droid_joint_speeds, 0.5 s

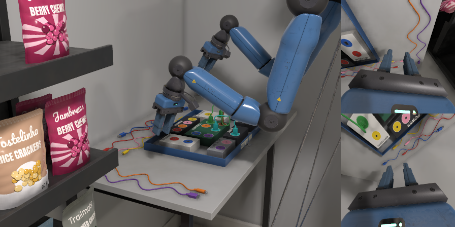R joints -9 17 117 0 -106 34, 577 -141 1040, 47 7 -88, 37 89 27, 30. L joints 17 6 117 0 -106 -34, 486 342 947, 28 9 -96, 27 95 16, 33. Torso joints 712. Base. Camera -231 1484 1468, 48 -81 -33, -86 -51 -1

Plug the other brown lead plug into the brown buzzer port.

[0.00, 0.00, 0.00, 0.00, 0.00, 0.00, 0.68, 0.00, 0.00, 0.00, 0.00, 0.00, 0.00, 0.65, 0.000, 0.010, 0.111, -0.540]
